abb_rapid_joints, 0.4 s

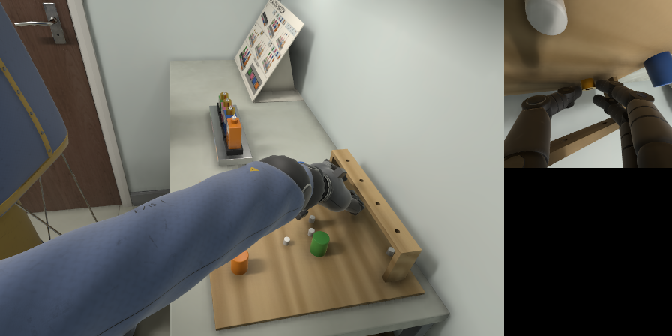R joints 98 41 -108 102 -20 -3 25, 926 2 33, 48 68 -55, -67 69 28, 20, tips 0 -22 177, 15 22 178, -15 20 178. Torso joints 537. Base. Camera 739 -586 531, -4 78 -62, 99 9 5
MoveAbsJ [98.3,41.2,-108.3,102.2,-20.1,-2.7,25.0], vmax, fine, tool0;
g_MoveTo 20.5;
Set_thumb [0.0,-22.1,176.9];
Set_index [15.2,21.8,177.8];
Set_middle [-15.2,19.9,178.4];
Set_torso [537.0];
Set_base [0.0,0.0,0.0];

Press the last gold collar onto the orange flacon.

MoveAbsJ [98.6,41.1,-108.7,102.2,-19.8,-2.4,25.3], vmax, fine, tool0;
g_MoveTo 13.8;
Set_thumb [0.0,-19.9,177.0];
Set_index [15.2,22.1,178.0];
Set_middle [-15.2,11.3,178.5];
Set_base [0.0,0.1,0.0];
